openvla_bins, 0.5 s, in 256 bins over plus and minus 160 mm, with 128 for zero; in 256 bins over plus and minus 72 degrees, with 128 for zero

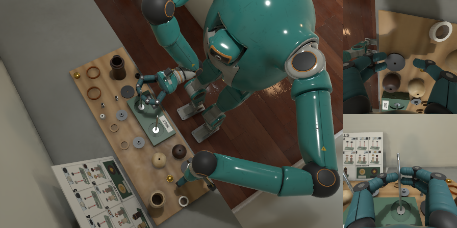R -114 -62 930, -84 48 -26, -53 -82 21, 3, tips 0 -12 129, 12 9 131, -12 9 131. L 72 219 959, -9 34 94, -78 56 -28, 52, tips 0 35 132, 12 -34 133, -12 -34 133. Base. Camera 1010, 9 -34 -94

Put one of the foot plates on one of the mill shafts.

125 125 111 131 133 126 82 128 111 129 128 145 128 128 145 128 124 110 133 129 120 106 105 128 128 128 128 128 128 128 128 128 128 128 128
